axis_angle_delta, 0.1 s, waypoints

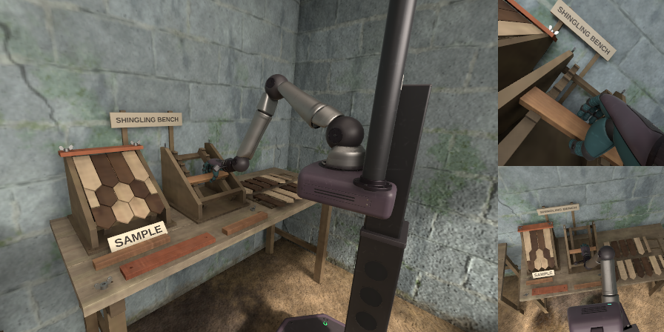R 691 -17 914, 57 -8 -82, 81 -12 58, 45, tips 15 17 124, 21 76 125, 4 77 126, -12 77 122, -28 78 109. Base. Camera -133 812 1264, 55 -80 -25, -81 -58 4

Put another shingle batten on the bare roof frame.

position: -0.6 0.1 0.8; rotation: -0.03 -0.99 0.16 0.4; gripper: 4.6; thumb: 0.0 -0.1 0.0; index: 0.0 0.1 0.0; middle: 0.0 0.1 0.0; ring: 0.0 0.0 0.0; little: -0.1 0.1 0.0
base: 0.0 0.0 0.0
